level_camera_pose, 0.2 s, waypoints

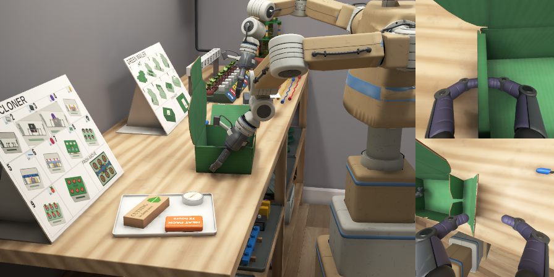R 100 466 2012, -24 93 -29, 6 31 95, 57, tips 0 -36 135, 0 38 137. L 9 594 1638, -60 80 8, 12 -1 99, 4, tips 0 9 129, 0 -11 129. Base. Camera 1409, 0 29 96, 100 0 0
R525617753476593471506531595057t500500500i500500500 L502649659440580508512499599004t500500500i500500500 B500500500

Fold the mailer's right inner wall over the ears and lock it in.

R526620760476591467505535594057t500499501i500499500 L502651659440579508512499599000t500484490i500523484
